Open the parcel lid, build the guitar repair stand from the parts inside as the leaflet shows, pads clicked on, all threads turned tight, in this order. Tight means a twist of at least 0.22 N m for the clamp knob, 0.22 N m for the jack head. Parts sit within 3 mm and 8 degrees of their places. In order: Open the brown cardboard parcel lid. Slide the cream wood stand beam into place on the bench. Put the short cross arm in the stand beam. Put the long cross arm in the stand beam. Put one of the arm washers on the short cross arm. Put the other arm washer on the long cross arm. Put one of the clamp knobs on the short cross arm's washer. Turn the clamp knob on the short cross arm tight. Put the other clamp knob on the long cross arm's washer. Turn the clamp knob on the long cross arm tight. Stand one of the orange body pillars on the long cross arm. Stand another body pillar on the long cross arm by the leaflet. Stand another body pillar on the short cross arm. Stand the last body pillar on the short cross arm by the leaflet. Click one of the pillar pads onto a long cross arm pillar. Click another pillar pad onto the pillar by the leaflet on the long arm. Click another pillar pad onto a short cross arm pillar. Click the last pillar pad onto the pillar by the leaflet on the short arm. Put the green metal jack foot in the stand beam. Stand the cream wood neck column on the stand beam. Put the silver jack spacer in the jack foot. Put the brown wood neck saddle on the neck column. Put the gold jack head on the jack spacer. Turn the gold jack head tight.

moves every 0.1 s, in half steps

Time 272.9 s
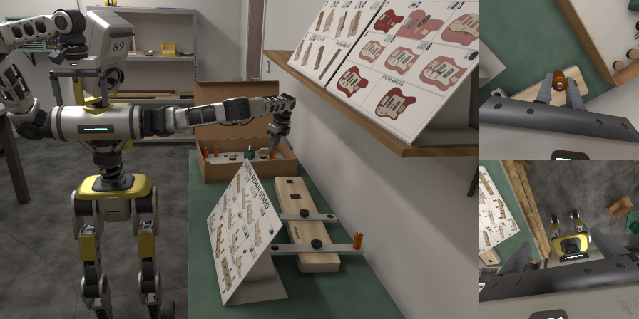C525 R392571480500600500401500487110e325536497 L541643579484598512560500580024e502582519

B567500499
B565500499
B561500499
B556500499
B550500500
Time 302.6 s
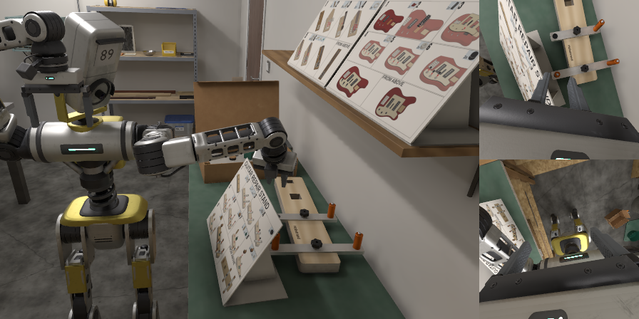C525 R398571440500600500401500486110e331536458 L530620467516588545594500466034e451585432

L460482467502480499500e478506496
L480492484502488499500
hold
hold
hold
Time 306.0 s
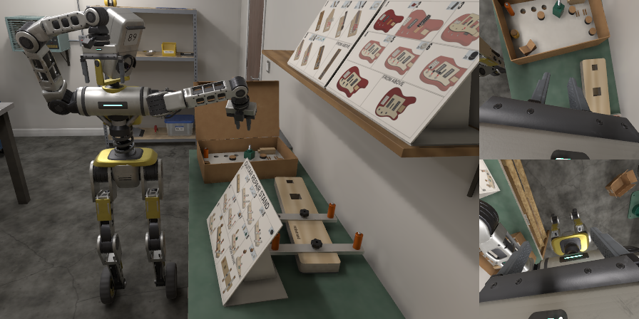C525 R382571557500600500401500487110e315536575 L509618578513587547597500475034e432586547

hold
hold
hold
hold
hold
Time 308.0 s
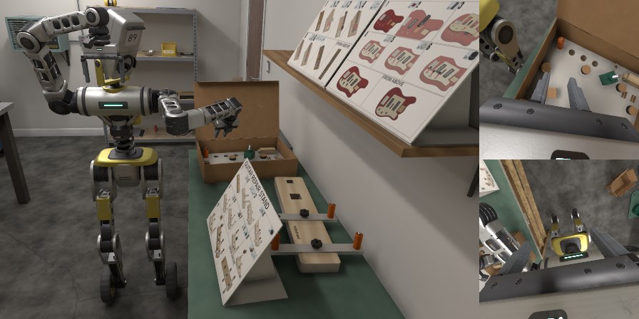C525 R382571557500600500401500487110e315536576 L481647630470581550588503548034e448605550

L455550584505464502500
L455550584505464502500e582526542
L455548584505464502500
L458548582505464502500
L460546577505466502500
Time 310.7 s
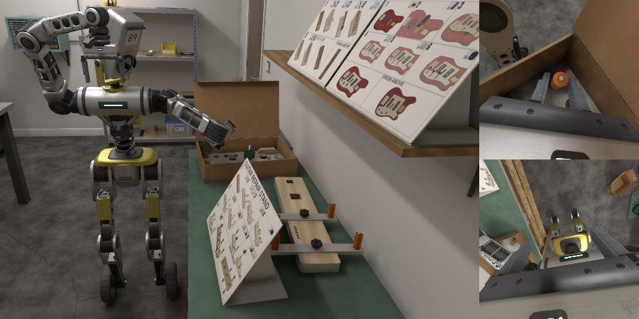C525 R382571558500600500401500487110e315536576 L462684663446577534553500585034e481622576

L500498500500500500466
hold
hold
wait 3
Le506484503
Le517462511
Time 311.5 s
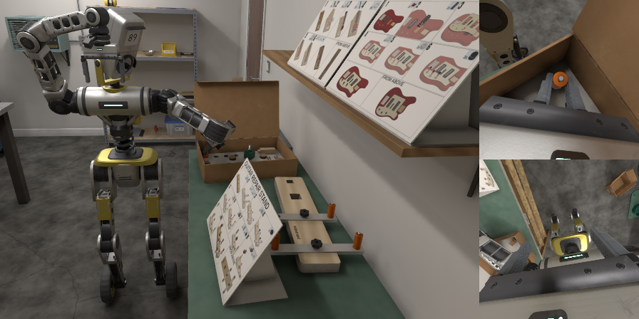C525 R382571558500600500401500487110e315536576 L462684663446577534553500585024e481621576

Le524446514
Le524446519
Le521450522
Le520452523
Le516460521
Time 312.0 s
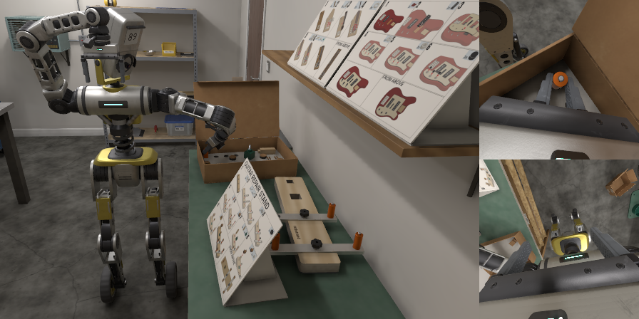C525 R382571558500600500401500487110e314536575 L462684663446577534553500585024e487607581

hold
hold
hold
L502474499
L501442497
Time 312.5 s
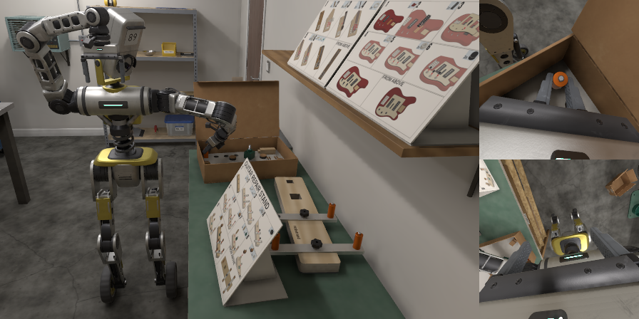C525 R382571558500600500401500487110e315536575 L462682663446577534553500585023e488604582

L502416495e479468470
L504402491501502502500e473466467
L511418483501514502500
L519444472501528502500
L525466461501536502500
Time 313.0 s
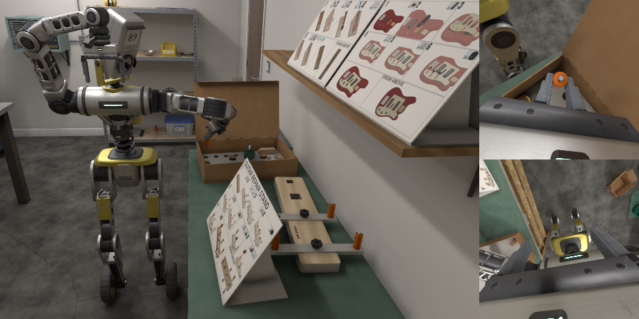C525 R382571558500600500401500487110e315536576 L465661659450577540562500578023e478596570

L527480458500538500500
L529488457500538500500
L531490456500538500500
L531490456500538500500e431482462
L532488455500538500500e433480468
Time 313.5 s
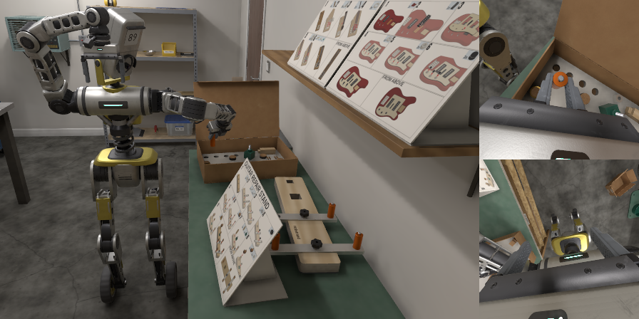C525 R382571558500600500401500487110e315536576 L473657647467577555586500551023e459592556

L531488453498538501500
L531488453500540500500
L531488453500540500500
L531488453500538500500
L533488452500538500500e443484492
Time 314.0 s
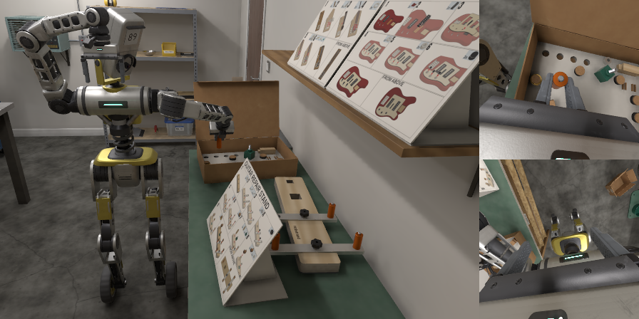C525 R382571557500600500401500487110e315536575 L482653635489577563599500517023e441589550

L532488450500538500500e445482496
L532488450500538500500e448484497
L530488451500538500500e452486499
L532488450500538500500e458486502
L532488450500538500500e462480505
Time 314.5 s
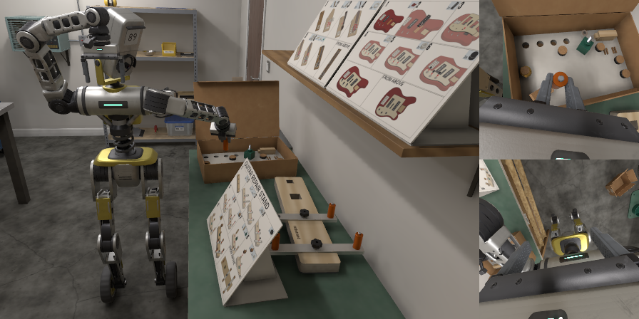C525 R382571558500600500401500487110e315536575 L491650621513576563598500481023e427584549

L531488449500538500500
L531488449500540500500
L531488449500540500500
L531488449500538500500
L530488447500538500500
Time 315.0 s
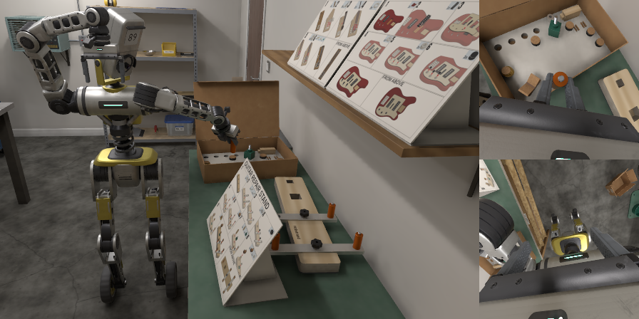C525 R382571558500600500401500487110e315536575 L500647608534576555585500447023e419579550

L530488447500538500500e490466515
L530488447500538500500
L530488447498538501500
L530488447500538500500
L529488445500538500500
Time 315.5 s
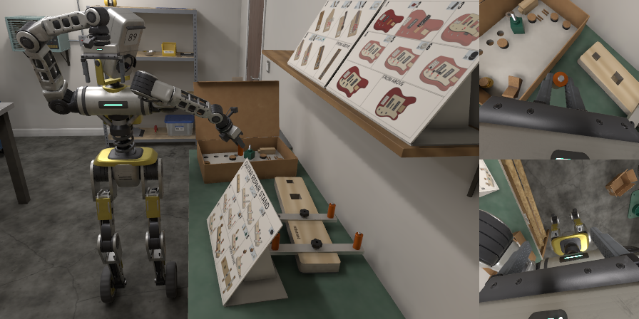C525 R382571558500600500401500487110e315536575 L508644593551577539560500420023e417570554

L528488446500540500500
L528488446500540500500
L527488444500538500500e528444535
L527488444498538501500e535444540
L527488444498538501500e539448542
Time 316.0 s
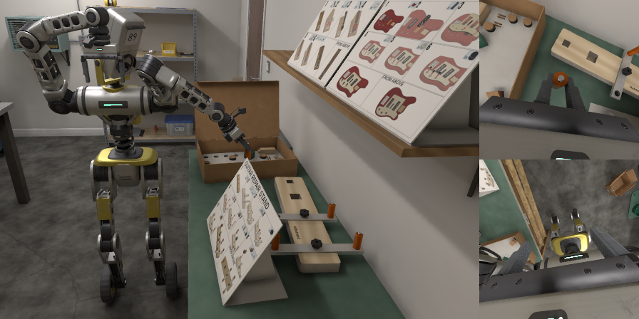C525 R382571558500600500401500487110e315536575 L516641578561577518527500404023e423557562

L528488446499538498500e544452542
L527486444499540498500e545456544
L525486445500540500500
L525488445500538500500
L524488444500538500500
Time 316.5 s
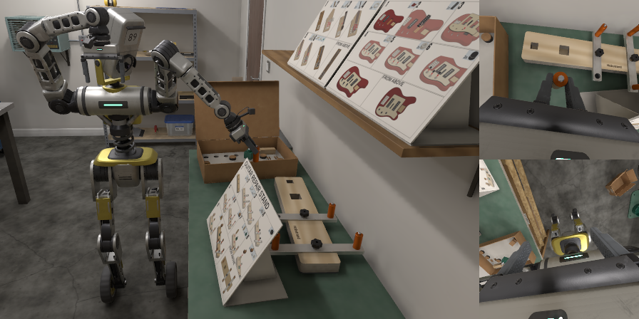C525 R382571558500600500401500487110e315536575 L524637563564577494491500400024e436546574

L524488444500538500500
L523488446500540500500
L523488446498540501500
L523486446498538501500e552498537
L522488445500538500500
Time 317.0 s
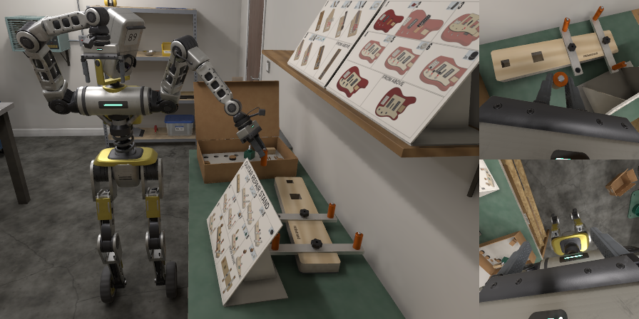C525 R382571558500600500401500487110e315536575 L530634549557577472456500410024e451543587

L519488444500540500500
L521488447500540500500e544512517
L522486449499538498500e536518503
L520488446499538498500e532522496
L519488447500538500500e530528488
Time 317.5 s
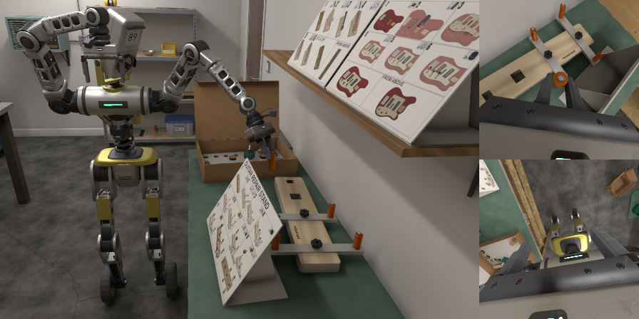C525 R382571558500600500401500487110e315536575 L536631534544577453427500432024e461547589

L520488448500540500500e527532478
L520488448500540500500e527538474
L519494451499538498500e529544470
L517508456500536500500e530552468
L513542466500526500500e528558464
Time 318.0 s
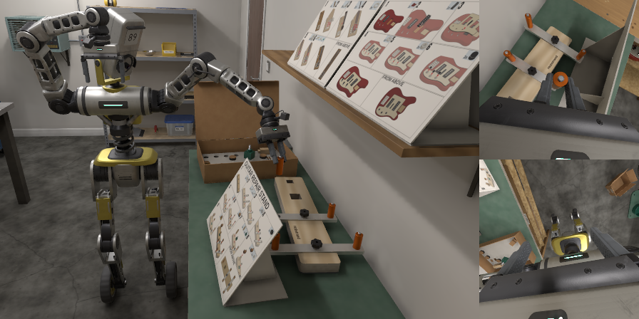C525 R382571558500600500401500487110e315536575 L542630520524577441407500463024e469559582

L510576476499514498500e521564459
L505600488497506499500e514566458
L501606497e509568458
L499610503500500500500e506574460
L499606503e502578462
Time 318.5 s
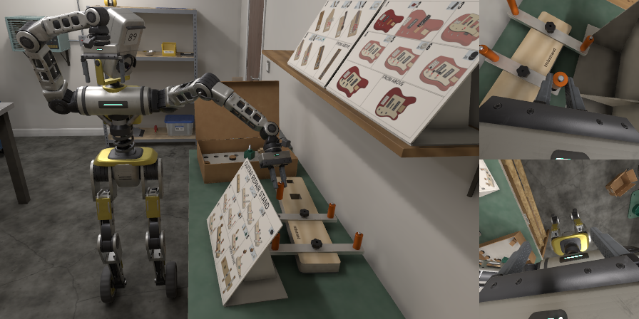C525 R382571558500600500401500487110e315536575 L543655517520577439405500469024e473577571

L501586502e498568471
L500560500e498552480
L500530500
L500508500
hold
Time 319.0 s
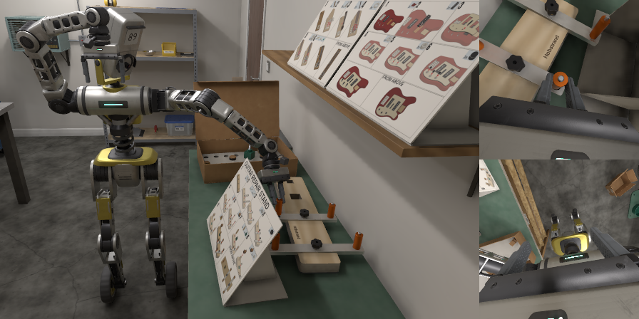C525 R382571558500600500401500487110e314536575 L543670517520577439405500469024e473589566

L498500501
hold
L497502499
L495508498503500501500
L495510498e490512490
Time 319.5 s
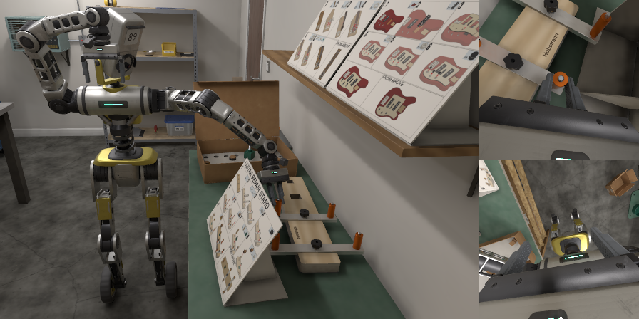C525 R382571558500600500401500487110e314536575 L542671517519577440405500469024e473589566

L497510499e492516489
L500508500e493514492
L500506500e494510494
Le494508494
L500502500
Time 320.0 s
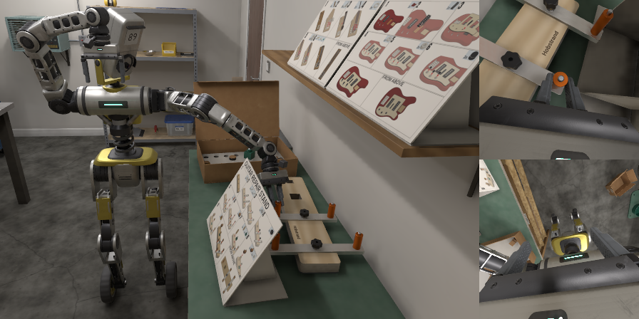C525 R382571558500600500401500487110e315536575 L542672517520577440405500469024e471593564

Le494510494
L501502502
Le494510494
L499504503e491514491
Le492510493
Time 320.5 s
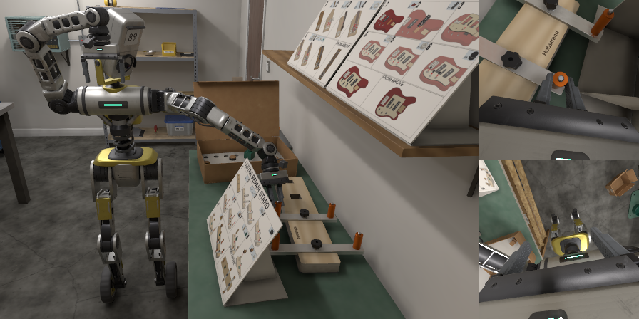C525 R382571557500600500401500487110e315536575 L542673517520577439405500469024e469595562

L498504501
L498504501
L498508501
L498510501e498514496
L499510503e494512497
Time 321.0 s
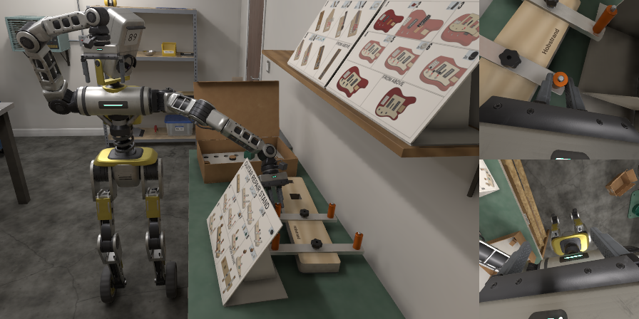C525 R382571558500600500401500487110e315536575 L542675517520577439405500469024e469598561

hold
hold
hold
L500500500500500500500
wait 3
L500500500500500500510
hold
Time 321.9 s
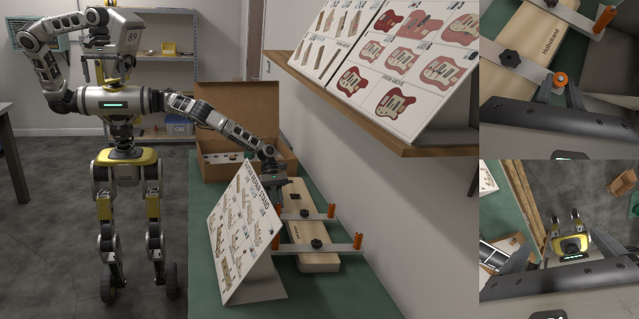C525 R382571558500600500401500487110e315536575 L542675517520577439405500469034e469598561

hold
hold
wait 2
L501478506501500502500
L504456516501498502514
L510454543502486504500
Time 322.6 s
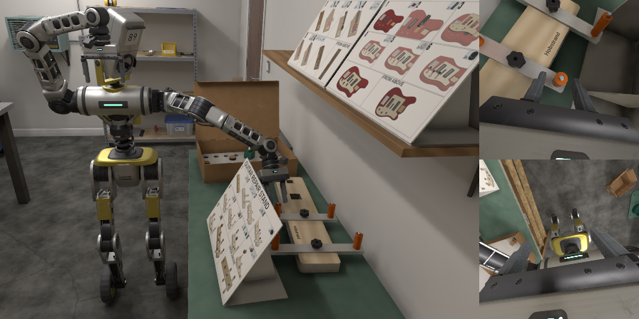C525 R382571558500600500401500487110e315536575 L543669520520577440405499467048e468595561

L516468571505472504500
L522480590505466504500e494458506
L525490600503464505500e504466511
L526494606503464505500e508472514
L525494607504464507500
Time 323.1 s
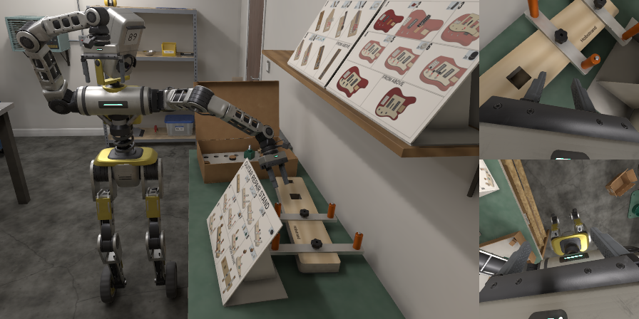C525 R382571558500600500401500487110e315536575 L549664546534580451421497439048e467585563

L524492606504464507500
L524492606506464506500
L524494606505462504500e517488518
L524494606503462505500
L524492606504464507500
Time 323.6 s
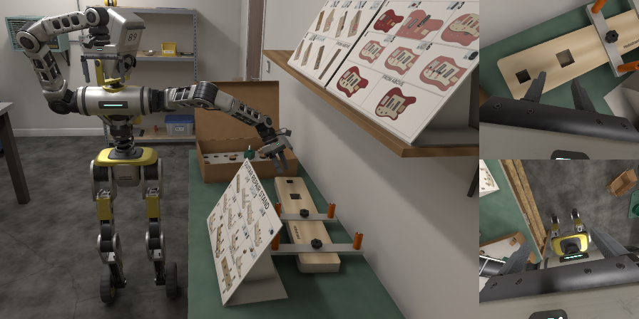C525 R382571558500600500401500487110e315536575 L554662575544584468447495415048e471582567

L524494606504464507500
L522494607506464506500e527502524
L522494607505464504500e529502528
L521492605503464505500e529506528
L522492607504464507500e530512529
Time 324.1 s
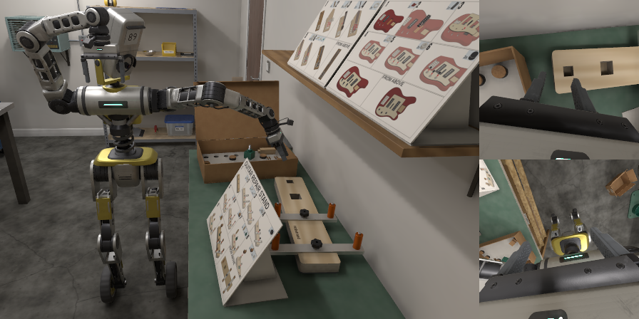C525 R382571558500600500401500487110e315536575 L560660604546588486479496402048e479582574

L522492607506464506500e532514533
L521492605505464504500
L519492606505464504500
L518496604503464505500
L517510593503466505500
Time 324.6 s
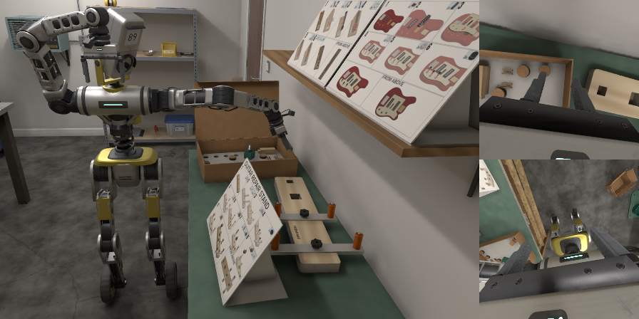C525 R382571558500600500401500487110e315536575 L565659633543590505513499401048e487588584

L514526575503472505500
L508540544504484503500
L503546519
L500530504
L500510500
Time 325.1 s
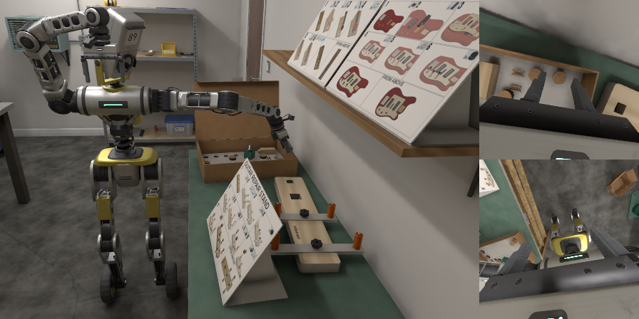C525 R382571558500600500401500487110e315536575 L566668641541591510523501403048e492594591

hold
hold
L504522498e506502511
L507546496
L511566494
L510572492
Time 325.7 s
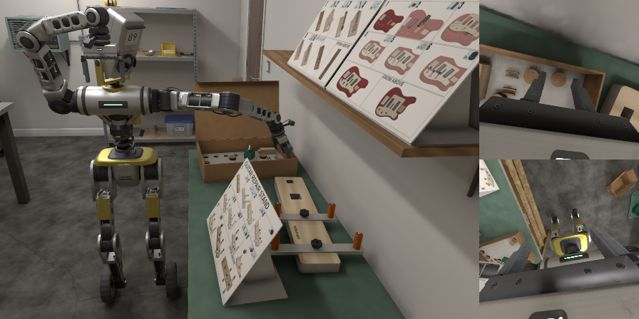C525 R382571558500600500401500487110e315536575 L567677641541591510522501403048e493597594

L506562494
L503546496
L500532500
L498524501
L500514500
